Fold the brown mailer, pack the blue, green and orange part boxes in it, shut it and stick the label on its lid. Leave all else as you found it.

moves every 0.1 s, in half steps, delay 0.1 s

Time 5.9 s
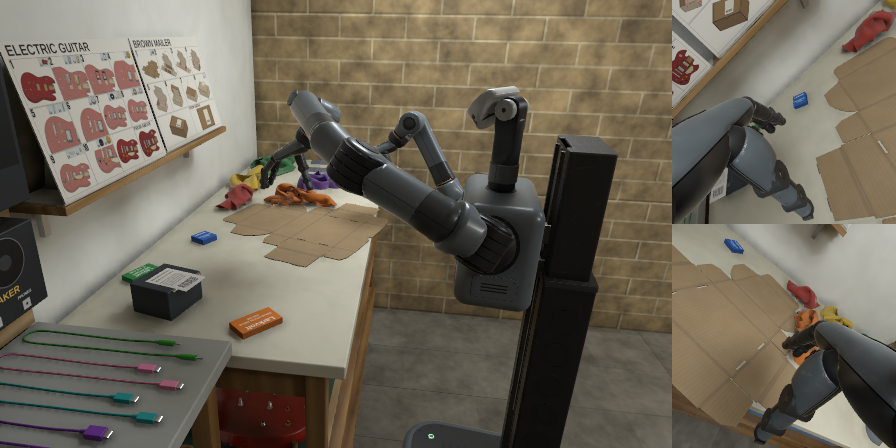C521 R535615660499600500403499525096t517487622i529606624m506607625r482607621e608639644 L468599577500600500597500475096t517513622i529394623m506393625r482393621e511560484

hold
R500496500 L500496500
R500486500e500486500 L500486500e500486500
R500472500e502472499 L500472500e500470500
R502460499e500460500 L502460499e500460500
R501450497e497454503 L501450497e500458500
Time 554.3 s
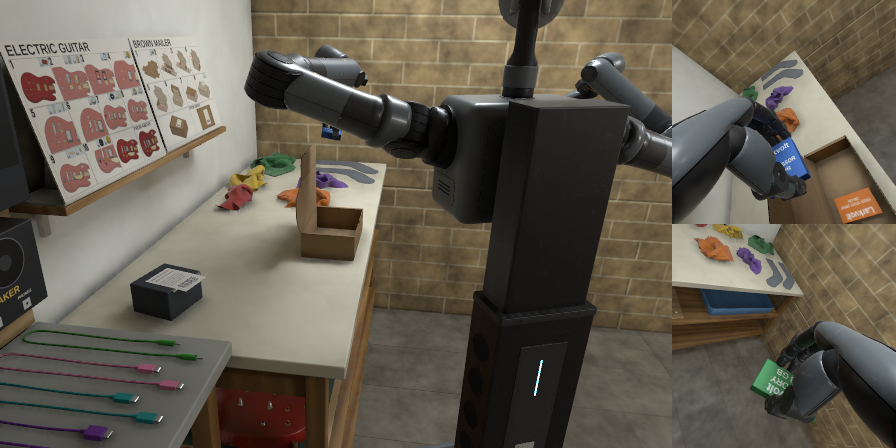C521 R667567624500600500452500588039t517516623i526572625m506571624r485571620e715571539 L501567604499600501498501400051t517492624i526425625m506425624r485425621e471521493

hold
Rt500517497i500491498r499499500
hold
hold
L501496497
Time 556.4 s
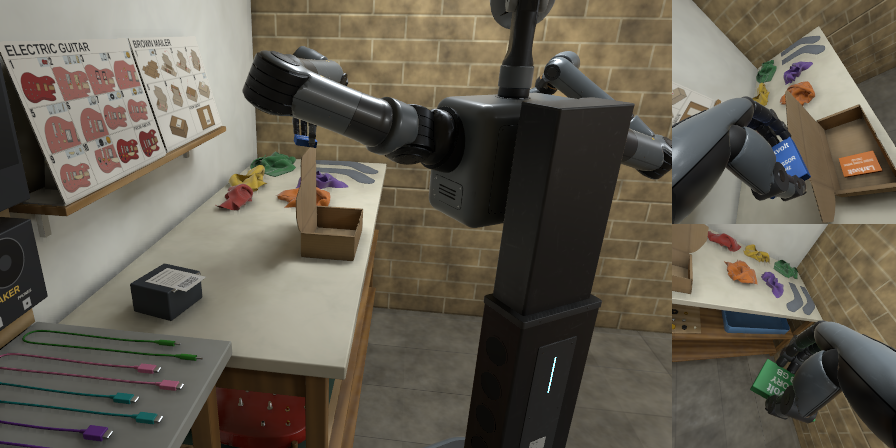C521 R635567637500600500433500574039t517516623i526571625m506571624r485571621e701571569 L479567578500600500522500402051t517492624i526425625m506425624r485425621e477520461

B500500559
L499498498500498500500 B500500563
B500500567
B500500570
R497500499 B500500572
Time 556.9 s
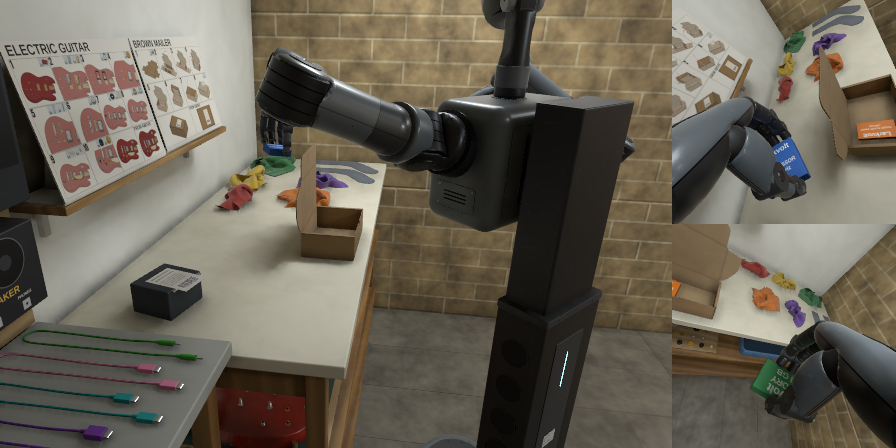C521 R601567642500600500417500556039t517516623i526571625m506571624r485571621e680571592 L464567548500600500545500411051t517492624i526425625m506425624r485425621e490520433

B500500575
B500500577
L499500498 B500500579
B500500581
B500500583
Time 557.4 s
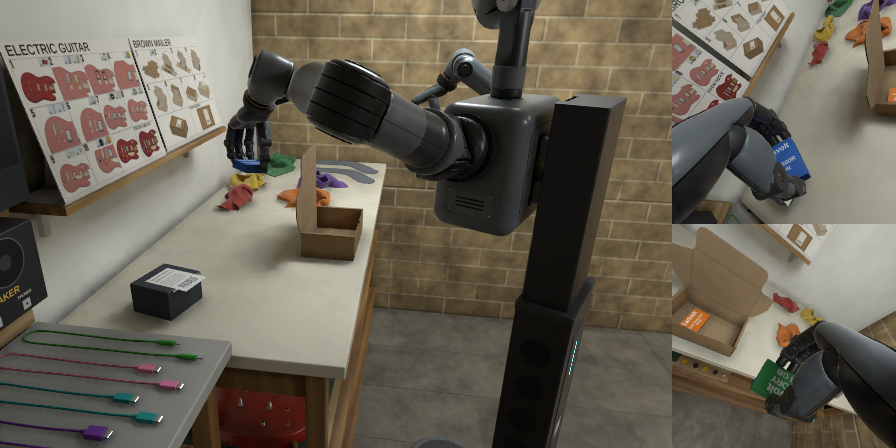C521 R559567637500600500404500530039t517516623i526571625m506571624r485571621e649571613 L455567507500600500569500428051t517492624i526425625m506425624r485425621e515520405

B500500585
B500500585
B500500586
B500500586
B500500586
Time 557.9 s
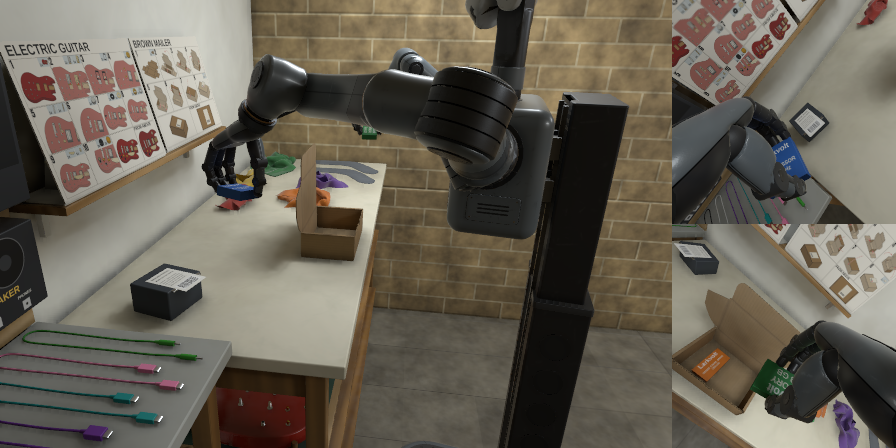C521 R516567618500600500400500497039t517516623i526571625m506571624r485571621e610571624 L460567461500600500589500454051t517492624i526425625m506425624r485425621e549520383

B500500585
B500500585
B500500584
B500500583
B500500581
